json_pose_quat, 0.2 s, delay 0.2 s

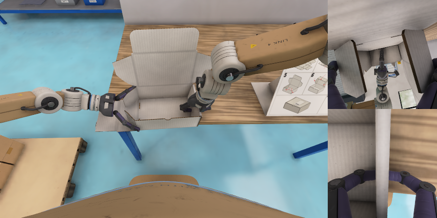R 418 -123 8, 20 7 -98, 5 -100 -7, 12, tips 0 -15 129, 0 14 129. L 409 101 44, 9 -92 -37, 98 3 17, 126, tips 0 93 133, 0 -87 139. Base. Head 0 57. Camera 93 1 537, 54 0 -84, 0 -100 0
{"right": {"position": [0.418, -0.123, 0.008], "rotation": [0.035, -0.994, -0.019, -0.102], "gripper": 0.012, "thumb": [0.000, -0.015, 0.129], "index": [0.000, 0.014, 0.129]}, "left": {"position": [0.409, 0.101, 0.044], "rotation": [0.450, 0.610, 0.559, -0.336], "gripper": 0.126, "thumb": [0.000, 0.093, 0.133], "index": [0.000, -0.087, 0.139]}, "base": [0.000, 0.000, 0.000], "head": [0.001, 1.002]}

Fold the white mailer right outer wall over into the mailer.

{"right": {"position": [0.418, -0.121, 0.008], "rotation": [0.037, -0.994, -0.019, -0.102], "gripper": 0.000, "thumb": [0.000, -0.007, 0.124], "index": [0.000, -0.003, 0.119]}, "left": {"position": [0.409, 0.100, 0.044], "rotation": [0.450, 0.611, 0.557, -0.336], "thumb": [0.000, 0.092, 0.134], "index": [0.000, -0.085, 0.140]}}
